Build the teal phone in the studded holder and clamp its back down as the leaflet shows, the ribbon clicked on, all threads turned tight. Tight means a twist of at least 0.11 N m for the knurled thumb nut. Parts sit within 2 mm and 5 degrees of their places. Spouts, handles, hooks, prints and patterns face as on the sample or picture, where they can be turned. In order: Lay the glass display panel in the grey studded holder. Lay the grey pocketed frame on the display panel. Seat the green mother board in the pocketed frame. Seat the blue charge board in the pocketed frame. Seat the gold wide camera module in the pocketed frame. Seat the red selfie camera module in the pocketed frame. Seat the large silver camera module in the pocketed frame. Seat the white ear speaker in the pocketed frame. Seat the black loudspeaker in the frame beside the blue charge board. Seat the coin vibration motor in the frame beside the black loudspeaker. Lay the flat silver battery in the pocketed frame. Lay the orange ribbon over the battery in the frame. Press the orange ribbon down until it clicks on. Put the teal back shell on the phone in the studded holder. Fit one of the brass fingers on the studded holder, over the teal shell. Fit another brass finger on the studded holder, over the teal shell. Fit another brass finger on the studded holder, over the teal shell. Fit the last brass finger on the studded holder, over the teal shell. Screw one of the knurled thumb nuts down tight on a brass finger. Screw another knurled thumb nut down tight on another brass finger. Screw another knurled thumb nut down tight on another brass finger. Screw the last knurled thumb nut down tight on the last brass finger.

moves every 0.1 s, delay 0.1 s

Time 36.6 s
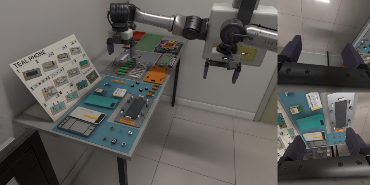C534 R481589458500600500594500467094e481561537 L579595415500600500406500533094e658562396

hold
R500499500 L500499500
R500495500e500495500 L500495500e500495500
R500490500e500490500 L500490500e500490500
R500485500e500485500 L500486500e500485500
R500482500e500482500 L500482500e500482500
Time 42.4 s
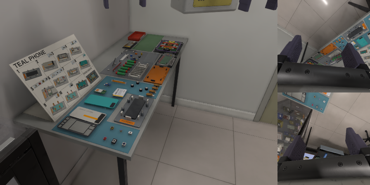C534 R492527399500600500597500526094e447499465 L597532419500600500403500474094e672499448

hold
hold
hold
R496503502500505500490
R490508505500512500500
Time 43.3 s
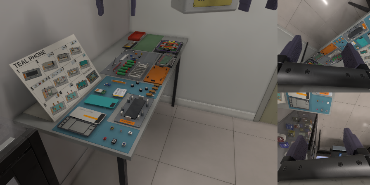C534 R482536403500600500599500485084e442512474 L597532419500600500403500474094e672499448

R467543516500542500500e491531530
R467543516500541500500e493524532
R466543516500541500500e495520531
R467543516500542500500e497518528
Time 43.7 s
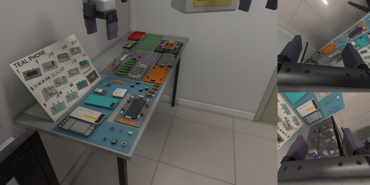C534 R467555410500600500571500430084e439524487 L597532419500600500403500474094e672499448

R467543516500542501500e498513526
R467543516500541501500e499512525
R467543516500541500500e500513522
R468543515500541500500e501513518
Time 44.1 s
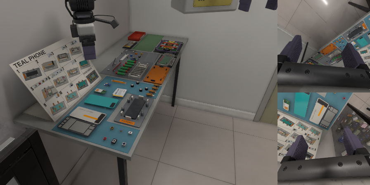C534 R452574416500600500516500401084e438529498 L597532419500600500403500474094e672499448

R472543513500536500500
R478542510499528500500
R486543507500517500500e499494499
R495543503e498483487
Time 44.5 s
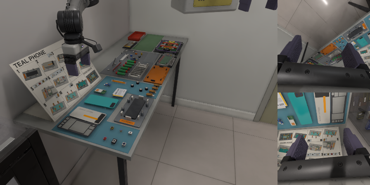C534 R441593421501600500467500406084e438531501 L597532419500600500403500474094e672499448

R499542500500501501500e498477478
R500542499e500478471
R500542500e502483466
R500541500e504488462
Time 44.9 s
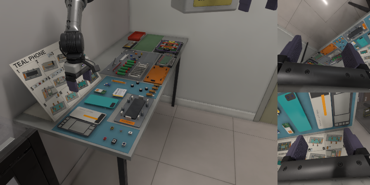C534 R440612422500600501464501407084e438521488 L597532419500600500403500474094e672499448

R500539500e507495464
R501533500e508501469
R501522500e506502479
R500511500e504502491
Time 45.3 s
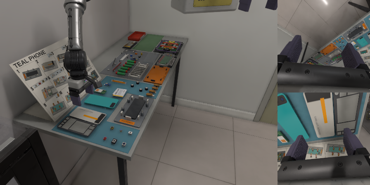C534 R440628422500600501465501406084e442521475 L597532419500600500403500474094e672499448

R499504500e502501498
hold
hold
hold
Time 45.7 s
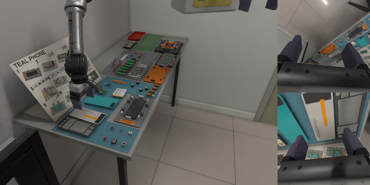C534 R440630422500600500465500406084e442521474 L597532419500600500403500474094e672499448

hold
R503503502500501499460
R506508503
R504518502e505507489
R501527500e508514483 Le501501500
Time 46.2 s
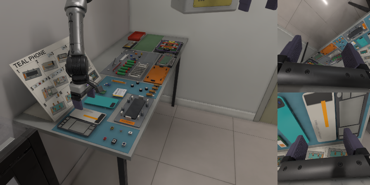C534 R442632422501600500464501407084e443523472 L597532419500600500403500474094e672500448

R500532500e510519482
R500534501
R502525501
R500511500
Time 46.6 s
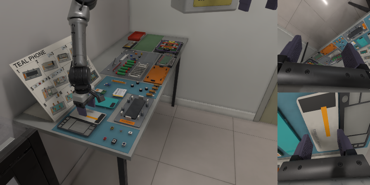C534 R442646422501600501464501407049e448530465 L597532419500600500403500474094e672499448

R498504501
hold
hold
hold
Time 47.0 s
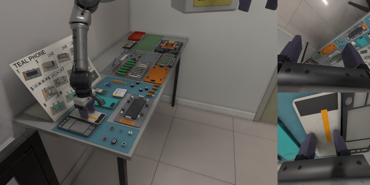C534 R442647422501600500464501407044e448531464 L597532419500600500403500474094e672499448

hold
R499501500
R498503500
R498504500
R498504501
